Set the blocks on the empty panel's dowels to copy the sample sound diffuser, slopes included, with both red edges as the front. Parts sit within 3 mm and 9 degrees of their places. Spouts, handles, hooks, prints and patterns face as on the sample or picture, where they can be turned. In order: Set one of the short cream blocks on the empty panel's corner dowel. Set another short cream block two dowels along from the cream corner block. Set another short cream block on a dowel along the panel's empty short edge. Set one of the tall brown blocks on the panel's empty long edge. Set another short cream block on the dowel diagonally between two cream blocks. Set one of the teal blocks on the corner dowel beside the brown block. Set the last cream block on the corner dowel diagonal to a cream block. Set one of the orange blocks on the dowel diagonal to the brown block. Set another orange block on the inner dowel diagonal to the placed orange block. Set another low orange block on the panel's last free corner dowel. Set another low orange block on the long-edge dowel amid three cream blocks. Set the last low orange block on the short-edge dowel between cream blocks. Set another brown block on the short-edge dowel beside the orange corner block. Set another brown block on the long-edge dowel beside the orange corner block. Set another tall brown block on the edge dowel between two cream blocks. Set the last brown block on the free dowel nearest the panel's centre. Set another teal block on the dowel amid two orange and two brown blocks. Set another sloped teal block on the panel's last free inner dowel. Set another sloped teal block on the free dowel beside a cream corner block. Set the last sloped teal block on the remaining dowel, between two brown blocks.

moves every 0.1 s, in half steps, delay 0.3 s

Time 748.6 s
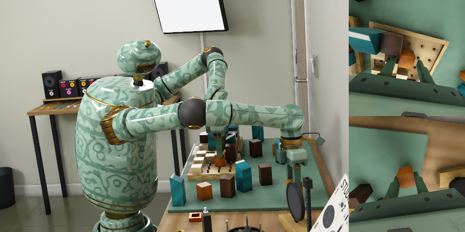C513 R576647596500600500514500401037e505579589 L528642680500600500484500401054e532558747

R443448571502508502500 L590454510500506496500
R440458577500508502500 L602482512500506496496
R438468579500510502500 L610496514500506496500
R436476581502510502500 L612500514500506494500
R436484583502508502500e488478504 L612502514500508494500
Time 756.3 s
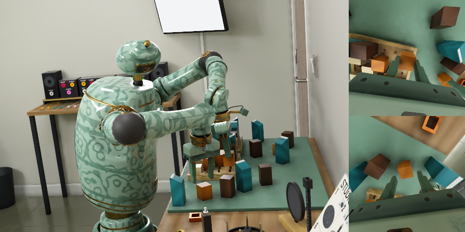C513 R507643616494599511411500455054e460580558 L534639659512599498483500401037e530562729

R500506500 L500504500
R500514498 L500508500500500502500
R500518498 L500512500
R500518498 L500514502
R500516500 L498516502
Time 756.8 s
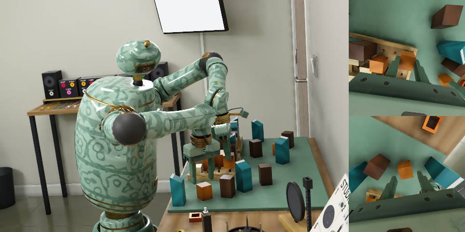C513 R507644616494599511411500455054e460580558 L534641659512599498484500401037e530563728

R500514502 L498518500
R498512502 L498522500
R498508500 L498524500
L498518500
hold
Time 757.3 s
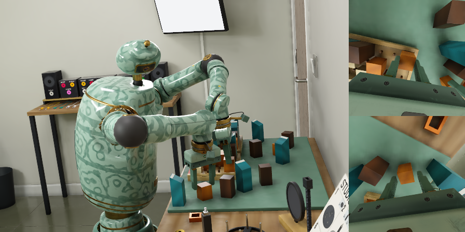C513 R507649616494599511411499455054e461582558 L534645659511599498484500401037e531565728

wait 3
R502498500
hold
R502500500
hold
hold
R500500500498502500500 L498506500
R500500498498502500460 L498502500500500500517
R500498500500500500460 L498500500
R500498500500500500460
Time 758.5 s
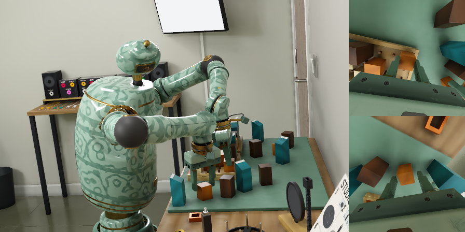C513 R507650616494599511411500455054e462582558 L534646659512599498484500401037e531566727

hold
L500498502
hold
R498500500500500500490
R498500500500500500490
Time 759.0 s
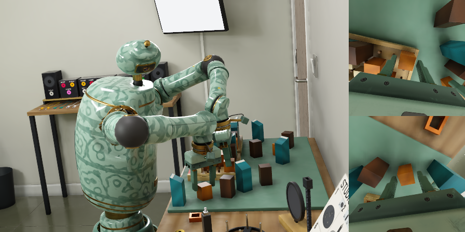C513 R508650616494599510410499456054e462582558 L534646659512599498484500401054e531566727

R498496502500498500490 L500494500
R498474506500494500500 L500470500
R500450516500488500500 L502446504500502500500
R499438540500478500500 L523444524502512502500
R501438564500472500500e549450529 L549458543502524504500
R504446582500470500500e563444541 L571472559502532504500
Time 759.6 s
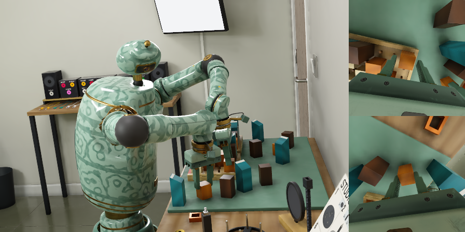C513 R508648616494599510411499454037e462581559 L534644659512599498484500401054e531565728

R502456592502468500500e569448549 L581482568502536504500
R502468596502468500500 L582490572502538504500
R502476598502470502500 L582496572502538504500
R502482600502470502500 L584498572504536504500
R502488602502468500500 L586502572504536504500
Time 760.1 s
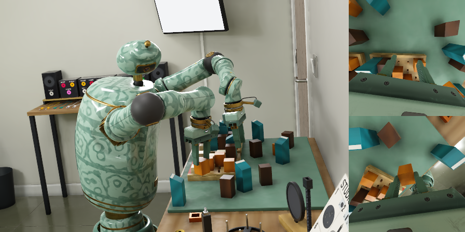C513 R508633634492599508426499433037e475568568 L548633671508600497461500408054e535566743

R502494602502468500500 L584506570504536502500
R502498602502470500500 L582514572504538502500
R504500602502470500500e556486597 L580522570504538502500
R502502602502468500500e550492599 L573532564504536502500
R502510600502468500500e546506595 L555542547504528500500
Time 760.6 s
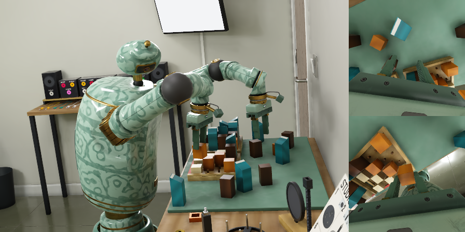C513 R508628661489599505449498414037e496560589 L571633691503600498432500427054e539576758

R502522592502470500500e540514593 L533544527502520500500
R503532566502478500500 L514528510502510498500
R501536540502484498500 L502508502
R498526518
L498498498500500500500
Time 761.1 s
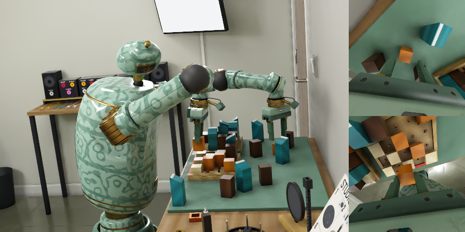C513 R508631688487599501476498403037e510560616 L588643706499600500413499450054e540587761

hold
hold
hold
R500500500
hold
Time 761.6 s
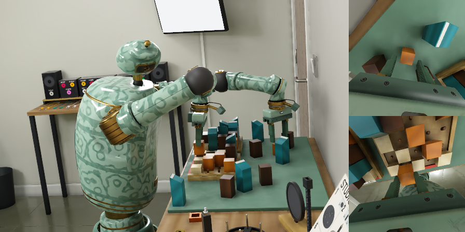C513 R508636693488599501483499401037e512563622 L588644707500600500413500451054e540588761

L498498498
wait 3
R500502500 L498504500
R500510498500498500500 L498510500500502500500
R500522498 L498514500
R500528500 L498514500
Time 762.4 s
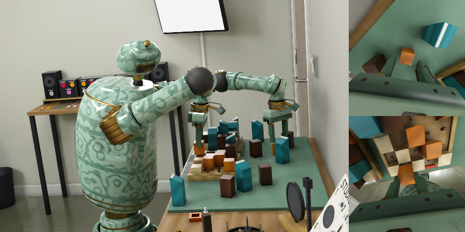C513 R508636693488599502483499401037e512563622 L588644706500600500413500451054e540588760

R498524500 L498514500
R498518500 L498512500
R498518500 L498512500
R498520500 L500512500
R498522500 L500510500
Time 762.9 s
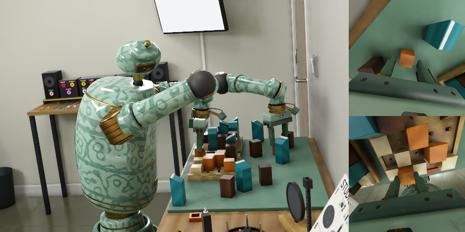C513 R509641693487599501484499401037e514566623 L588648706500600500412500452054e541590761

R500522500 L500506500
R500516498
R500514498
hold
hold
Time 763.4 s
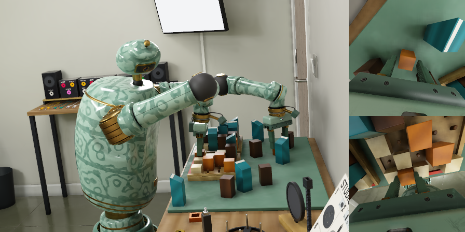C513 R509646693488599502484500401037e515568624 L588651706500600500412500452054e541591761

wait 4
R500506498
R500500498500500500517 L502500500500500500460
L502498500500500500460
L498498500500500500460
R498498500 L498498500500500500490
R498494500 L498494500500500500490
R500474498 L498474500500498500490
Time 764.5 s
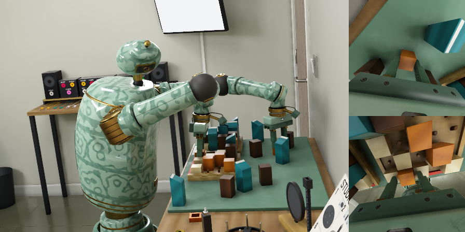C513 R509646693487599502484500401054e515568623 L589651706500600500412500452037e541592760

R504454494 L496446500500494500500
R521452476500498498500 L486422500500486500500
R541460451498496498500 L474412499500478500500
R557470435498494496500 L460412497500474500500e484432516
R562478427500494496500 L444418497500472500500
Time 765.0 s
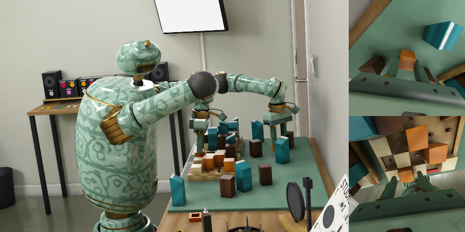C513 R509641692488599502484500401054e513565622 L588645706500600500413500450037e541588761

R564484425500494494500 L428426498500472502500
R564488425498494494500 L418438496500472502500
R564492425498494494500 L412450496500472502500
R566496425498494496500 L406462494500472502500
R566498423498494496500 L400474494500472502500
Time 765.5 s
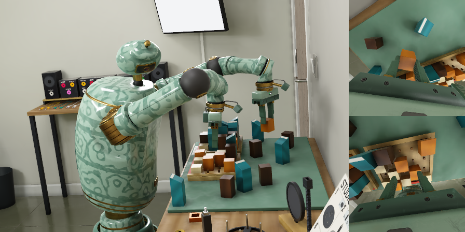C513 R523633677490600501488500401054e508562607 L578625706501600500426501433037e536571766

R566498423500494494500 L398484494500472502500
R566498425500494494500 L396492496500472502500
R566502425498494494500 L396498494500472502500
R564510427498494494500 L400512494500474502500
R559520433498494494500 L406530494498474502500
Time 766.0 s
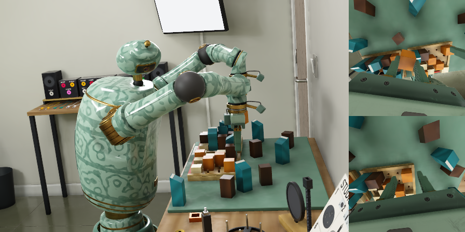C513 R543632655495600501495501400054e503563597 L550614704501600500449501414037e528557772

R543532451 L424554496498472502500
R525538471500498496500 L442570497500474502500
R512526488 L466570499500480502500
L484558498500486500500
L492532500498492500500
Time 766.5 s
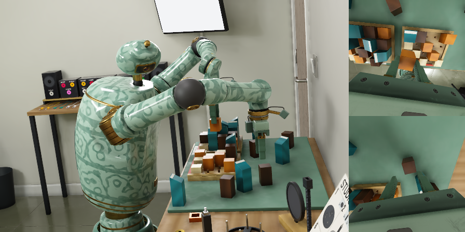C513 R560636637498600500500500400054e504568594 L525620702501600500472500404037e523550773

hold
hold
hold
hold
hold
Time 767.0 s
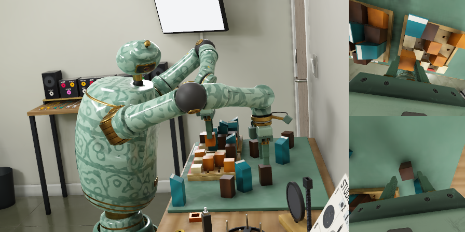C513 R561639635499600500500500400054e504570593 L521632701500600500484500401037e526553770

hold
R498500502
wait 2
R498498500
hold
R498504500 L500504502502500500500
R498510500 L500510502
R500514500 L500522500
R500514500 L498534500
R498514500 L498540500
R498512500 L498538500500500500500
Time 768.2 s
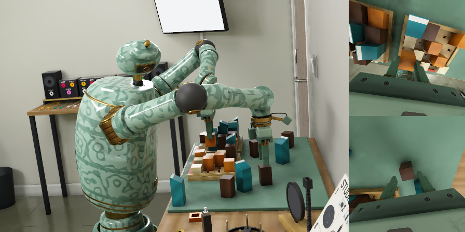C513 R561640635500600500500500400054e504570593 L521633702500600501484501401037e527554769

R500512500 L500528500
R500514500 L500518500
R498514500 L498516500
R498512500 L500520500
R500508500 L500522502
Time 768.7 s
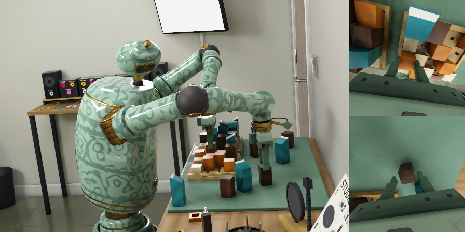C513 R561644635500600500500500400054e505572593 L521643702500600501484501401037e530559766

R500506500 L500522502
L500518500
hold
hold
hold
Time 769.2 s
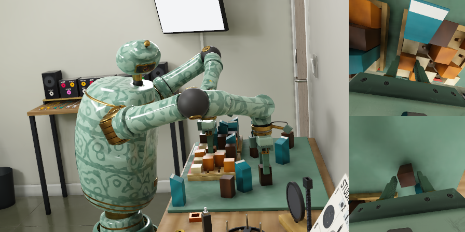C513 R561648635500600500500500400054e505574592 L521647702500600501484501401037e532561766

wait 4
R502500500
hold
hold
L500506500
R500500498500498500460 L500500500502500500517
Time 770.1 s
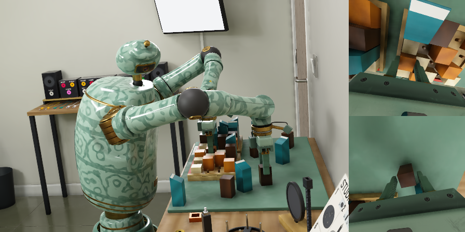C513 R561648635500600500500500400054e506574592 L521647702500600501484501401037e532561766

R500498498500498500460
R500498500500500500460
hold
R498494502 L498492502
R496472502500502500500 L498470500
R490444506500504500500e490462506 L500444500
